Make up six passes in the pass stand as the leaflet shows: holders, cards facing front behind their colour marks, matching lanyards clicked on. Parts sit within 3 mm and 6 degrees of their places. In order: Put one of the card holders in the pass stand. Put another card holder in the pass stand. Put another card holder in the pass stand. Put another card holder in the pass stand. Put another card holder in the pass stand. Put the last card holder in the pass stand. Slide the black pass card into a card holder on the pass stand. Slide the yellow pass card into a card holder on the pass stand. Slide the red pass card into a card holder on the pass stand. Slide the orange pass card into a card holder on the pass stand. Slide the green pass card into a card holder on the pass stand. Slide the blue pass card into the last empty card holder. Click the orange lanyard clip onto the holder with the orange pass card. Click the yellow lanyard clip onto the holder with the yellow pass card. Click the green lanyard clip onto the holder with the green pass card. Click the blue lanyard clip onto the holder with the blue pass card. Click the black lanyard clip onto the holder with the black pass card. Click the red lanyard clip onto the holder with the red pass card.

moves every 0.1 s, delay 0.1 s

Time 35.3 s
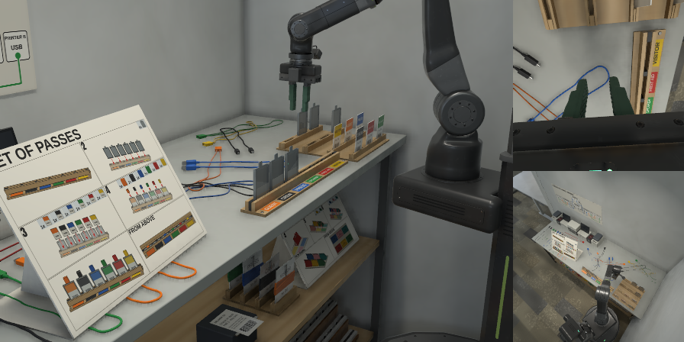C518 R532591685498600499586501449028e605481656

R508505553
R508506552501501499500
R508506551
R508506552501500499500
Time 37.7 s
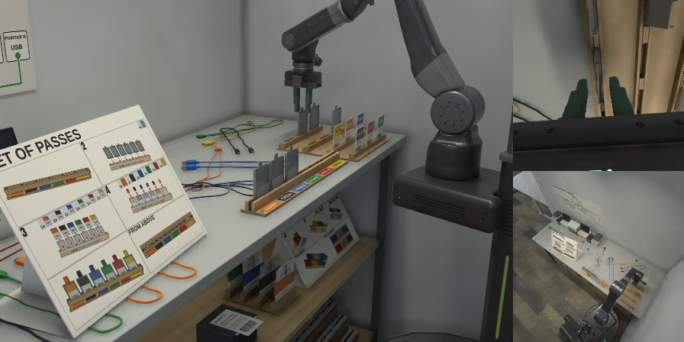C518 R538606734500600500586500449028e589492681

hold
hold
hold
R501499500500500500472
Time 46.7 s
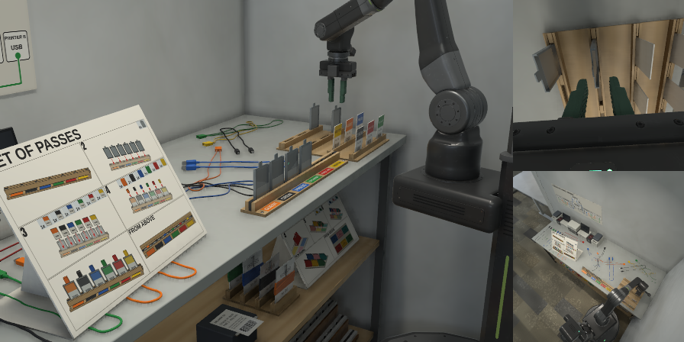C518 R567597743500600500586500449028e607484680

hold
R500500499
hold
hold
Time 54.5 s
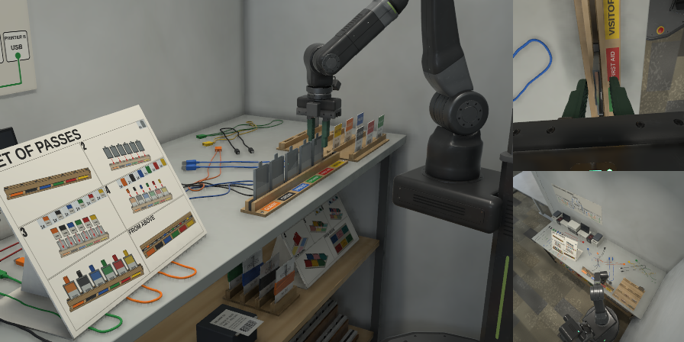C518 R543608648500600499586499449028e605481644

R506470519500500502500
R509477535500501503500
R512483545
R513489548500502500500
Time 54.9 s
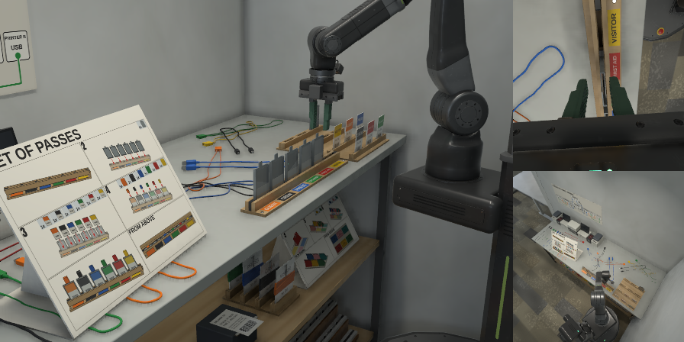C518 R545596658497600499586502449028e618477649

R512494550501503499500
R511496551501503499500
R510498551501503499500
R509499551501504498500
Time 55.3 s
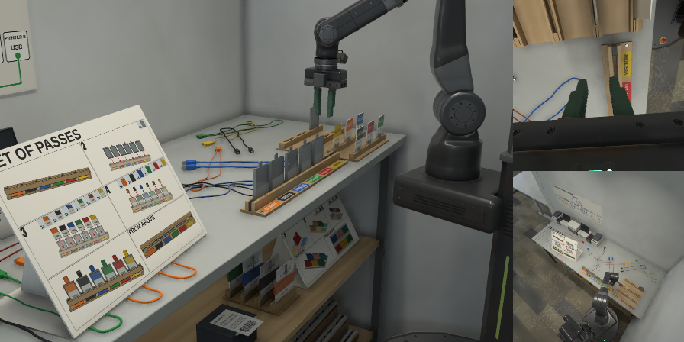C518 R550593677498600499584501446028e619477653

R508500552
R507501552500502498500
R505501552
R503502552501501499500
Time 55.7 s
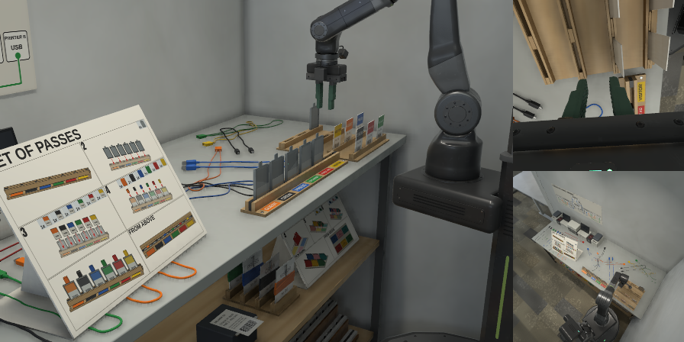C518 R553593703500600498581499442028e612479662

R502503551
R500504551500499500500
R499504552500498500500
R498504552501497500500
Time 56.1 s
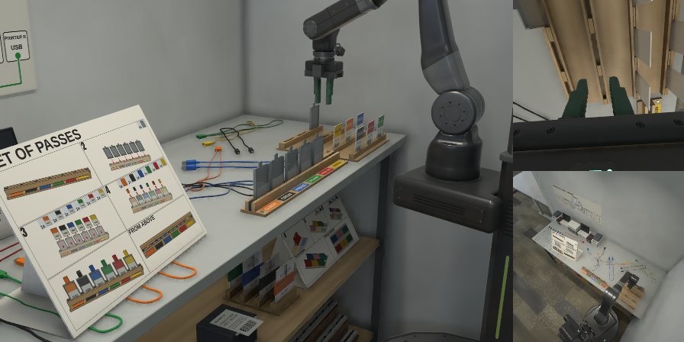C518 R553594725501600498582498442028e604483673

R496505551502496500500
R496505549502496501500
R496505541501496501500
R498505532501497501500
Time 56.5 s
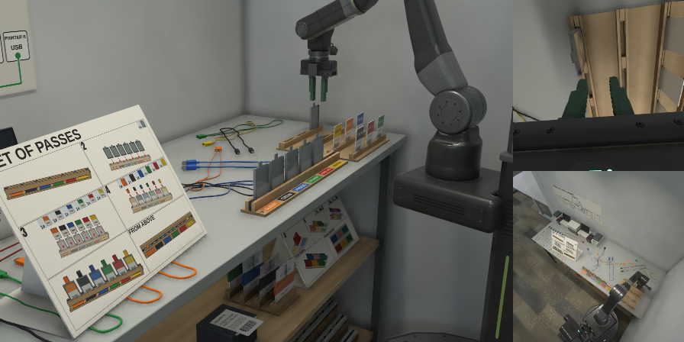C518 R551596747500600499585500447028e597489686

R499503517
hold
hold
hold
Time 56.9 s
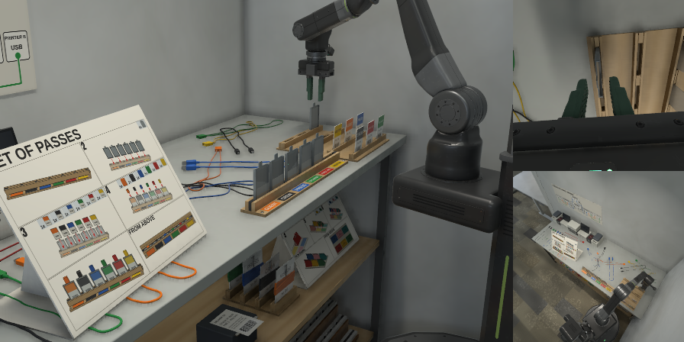C518 R550598754500600500586500449028e596491689

hold
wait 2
R500499498
hold
hold
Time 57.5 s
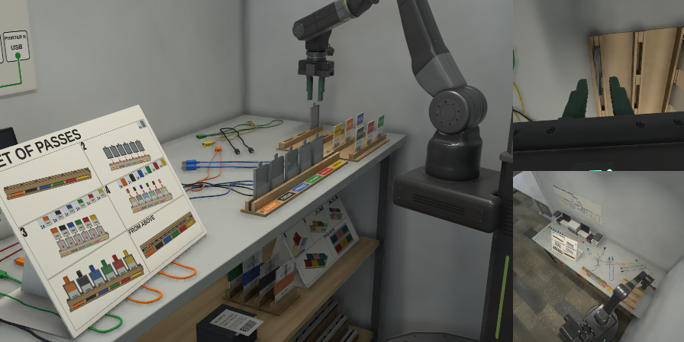C518 R550598753500600500586500449028e596491688

hold
R501510499
R500521499500499499500
R500524499
R500521498
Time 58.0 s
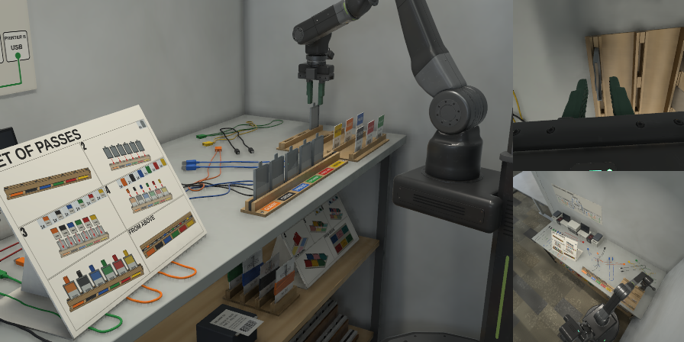C518 R550604753501600500586499449028e593493691

R501512498
hold
hold
hold
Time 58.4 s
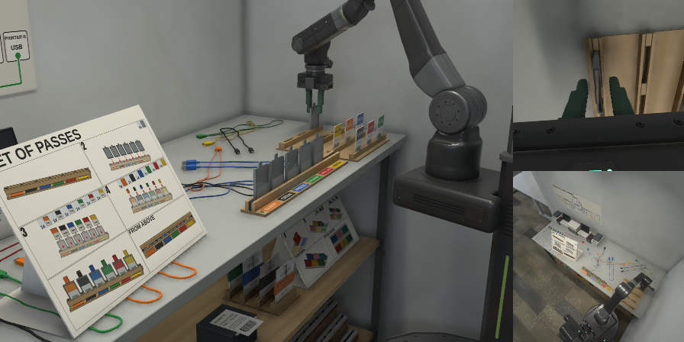C518 R550608753500600500586500450028e592494692

R501500500500500500472
hold
hold
R500499499
hold
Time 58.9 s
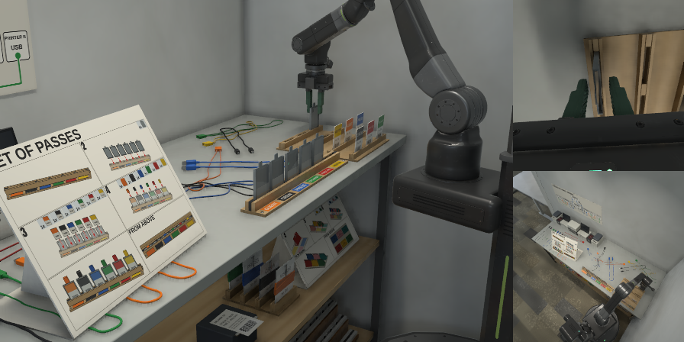C518 R550608753501600500586499450018e592494692

hold
hold
hold
R500485496
R499473489501501501500
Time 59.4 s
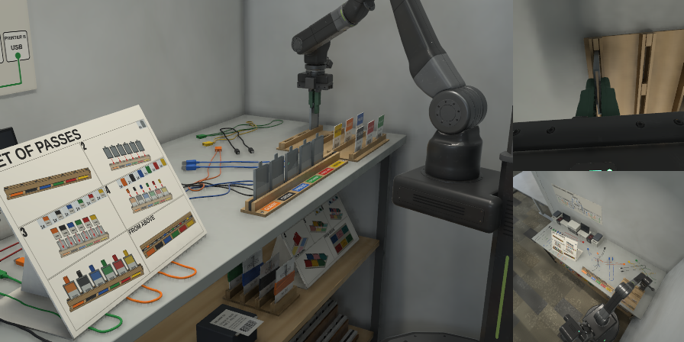C518 R550608753501600500586499449006e592494692

R495475472501502501500
R492484457500502501500
R491490450500502501500
R492493448499502501500
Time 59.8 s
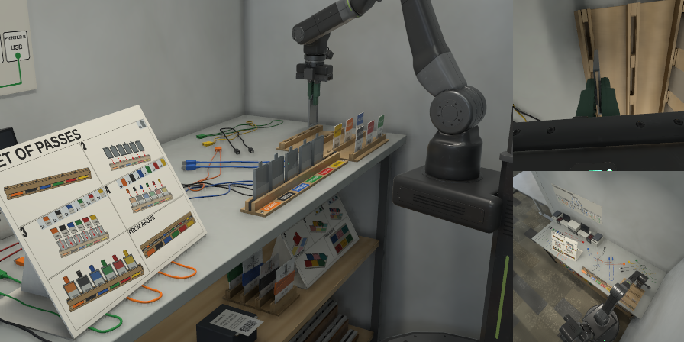C518 R547598737499600502585502447006e598487679

R494496447499502500500
R496497447
R499497447499501500500
R501498447
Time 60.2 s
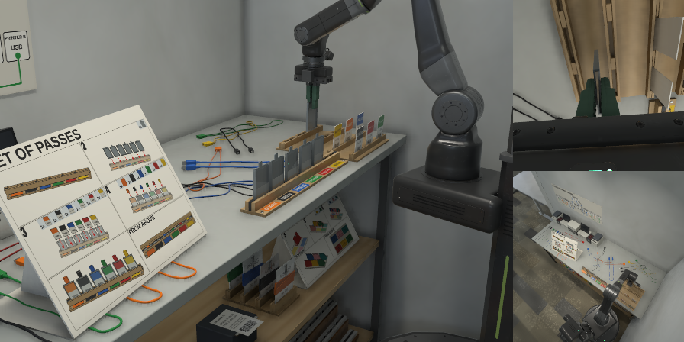C518 R545597713499600501584501445006e603482667

R503499447
R505500447
R507500448499499500500
R508501448
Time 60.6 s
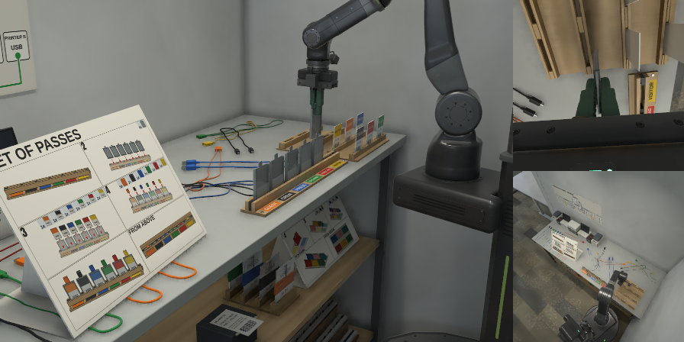C518 R547597690500600501584501445006e610479657

R510502449499498500500
R512503450499497500500
R511503457499497500500
R509503467499497499500
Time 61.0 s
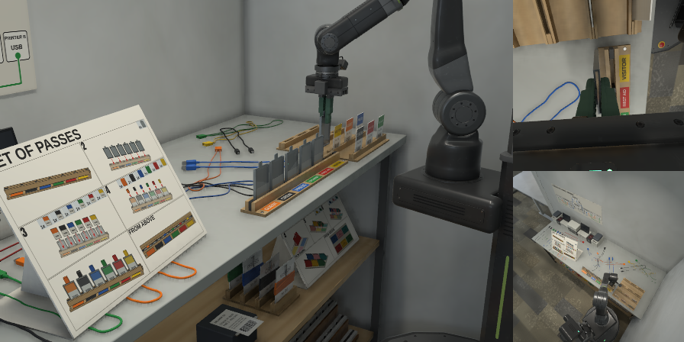C518 R551598669500600501586501448006e618477651

R505502482
hold
R500500500
hold
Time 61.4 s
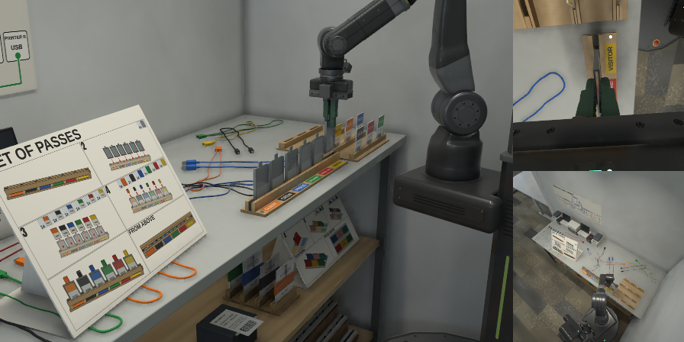C518 R553599664501600500586499450006e618477650

hold
hold
R501500501
R501500502
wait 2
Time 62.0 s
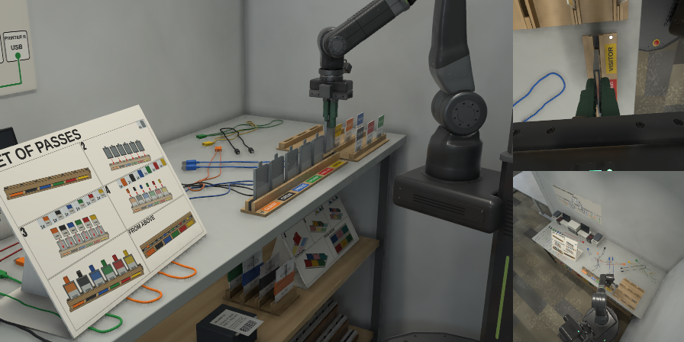C518 R553599664501600500586499450006e618477650

hold
R501504500
R501509500500501500500
R500512500
R500513500
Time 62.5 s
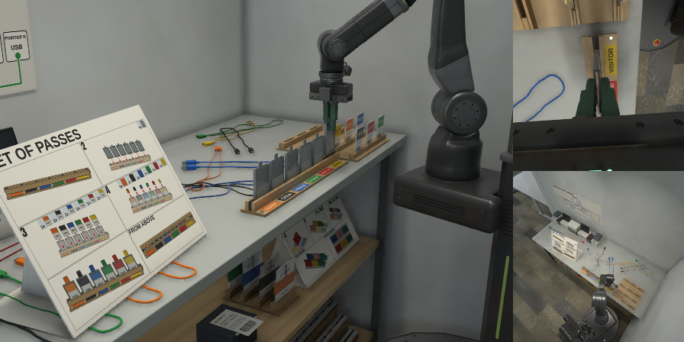C518 R553602664501600500586499449006e615478650

R501513500
R501511500
R501507500
R501504501
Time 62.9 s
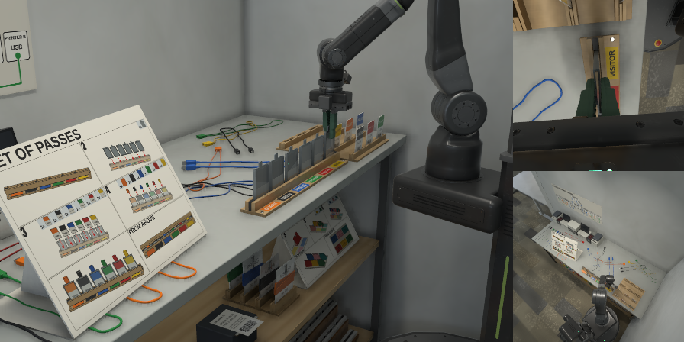C518 R553607664501600500586499449006e611479650

R501502501
hold
hold
R501500500500500500522
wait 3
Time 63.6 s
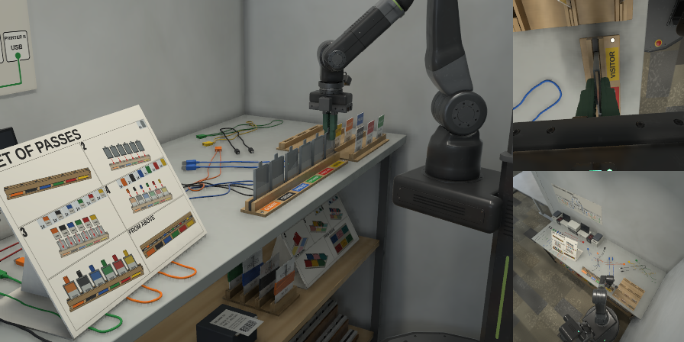C518 R553608664501600500586499449006e611479650

hold
R500500500
hold
hold
hold
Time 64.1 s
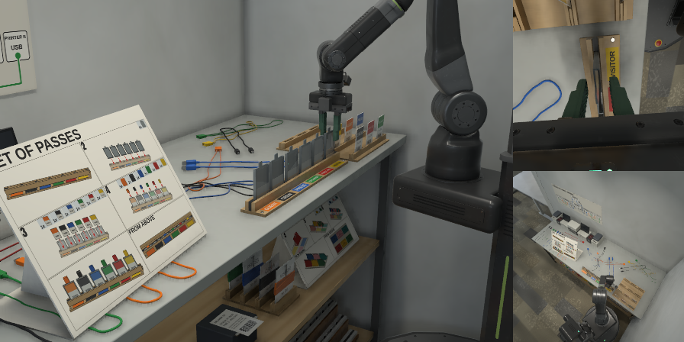C518 R553608664501600500586499449028e610479650

R501485501
R503472503500500501500
R514471512500499504500
R524478523500498506500
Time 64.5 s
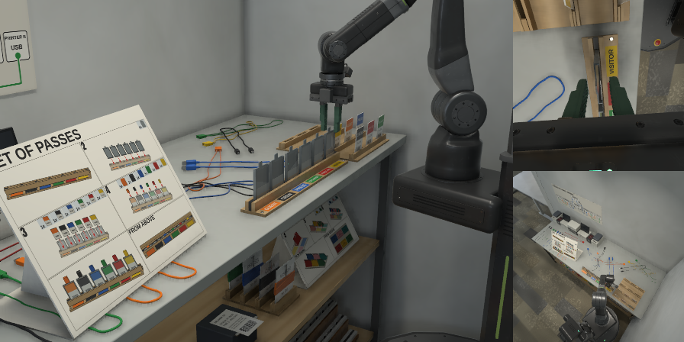C518 R555599667498600500586502449028e621477650

R532487531501498505500
R536495534502500503500
R537503534502501500500
R536509533501502497500
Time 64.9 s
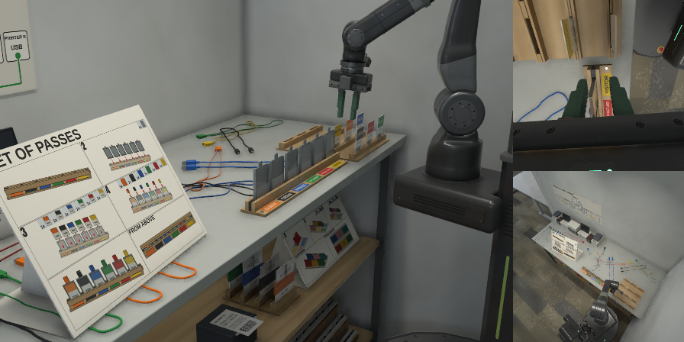C518 R570596681493600501586507450028e636476651

R529514526500502495500
R521516518500501494500
R512511510500500496500
hold
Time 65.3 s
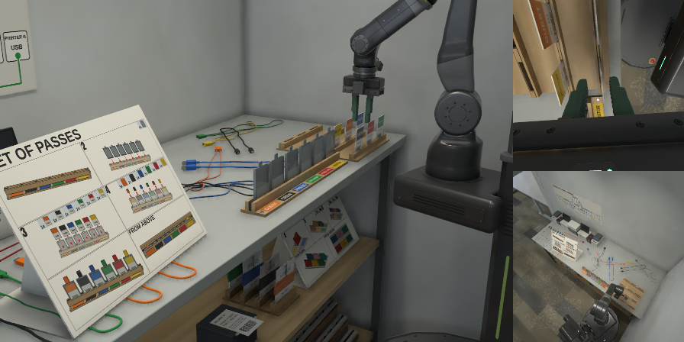C518 R579602689499600500586501449028e631476652

hold
hold
R499508500500500499500
R499515499
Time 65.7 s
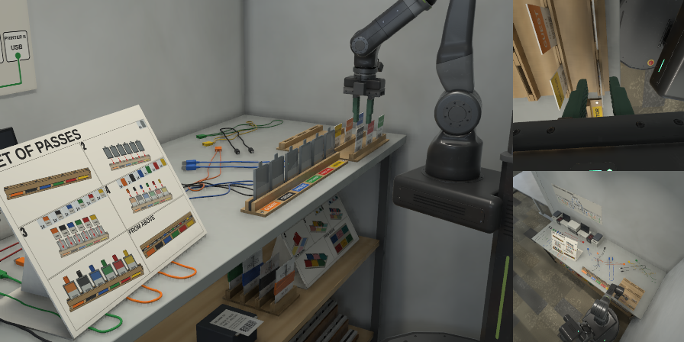C518 R579603689500600501586500449028e630476653

R499512500
hold
hold
hold
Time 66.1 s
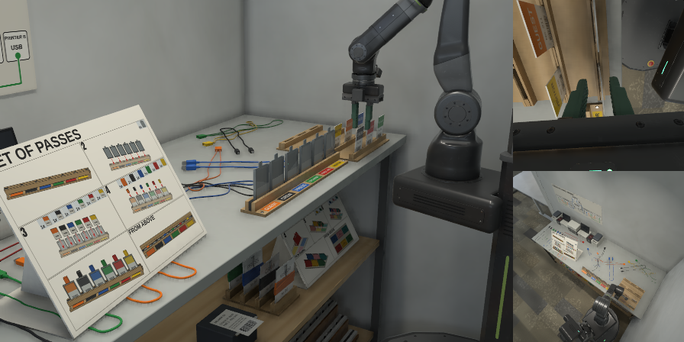C518 R579606689500600500586500449028e626476654

R500499500500500500472
hold
hold
hold
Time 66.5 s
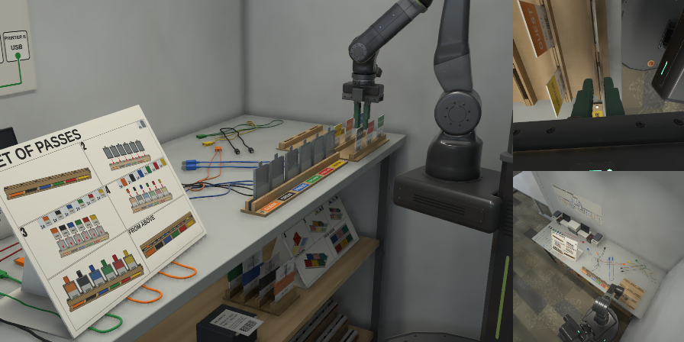C518 R579606689500600500586500449001e626476654

hold
hold
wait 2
R499488497500499500500
R496476491500498500500
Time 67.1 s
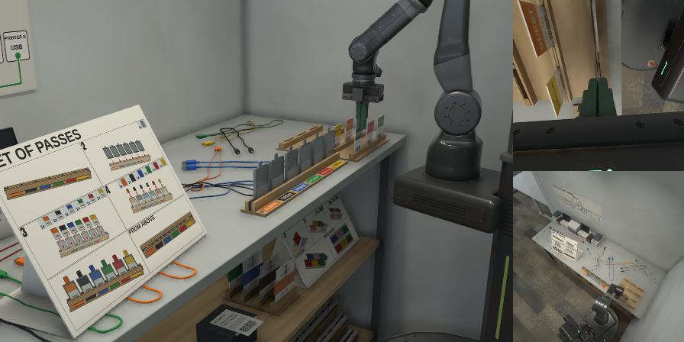C518 R579604689500600500586500449001e629476653

R490476476500495500500
R482482463500492500500
R478486457499491500500
R477486456499492501500
